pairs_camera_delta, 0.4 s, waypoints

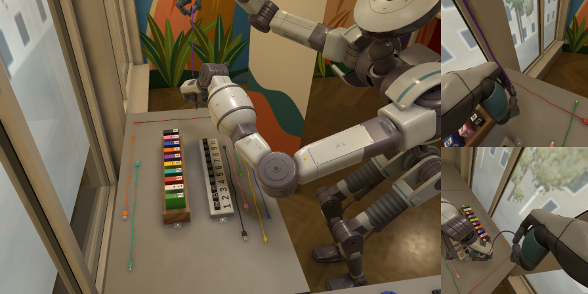R -112 -489 1243, -1 80 60, -79 36 -49, 0, tips 22 47 134, 28 67 137, 9 55 79. L -103 -180 1426, 7 58 81, 90 31 -30, 0, tips 24 -46 133, 28 -68 136, 9 -56 78. Base. Camera 880, 0 -79 -61

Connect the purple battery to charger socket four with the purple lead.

R: position x=-15 y=+82 z=-18 rotation rx=-6.7 ry=+10.1 rz=+6.5 grip=+1 thumb thumb_x=+6 thumb_y=+24 thumb_z=-16 index index_x=+5 index_y=-23 index_z=-17 middle middle_x=+0 middle_y=+0 middle_z=+0 | L: position x=+18 y=+2 z=-114 rotation rx=+1.2 ry=-9.8 rz=-7.6 grip=+1 thumb thumb_x=+4 thumb_y=-23 thumb_z=-13 index index_x=+5 index_y=+22 index_z=-16 middle middle_x=+0 middle_y=+0 middle_z=+0 | base forward=+0 left=+0 turn_left=+0.0
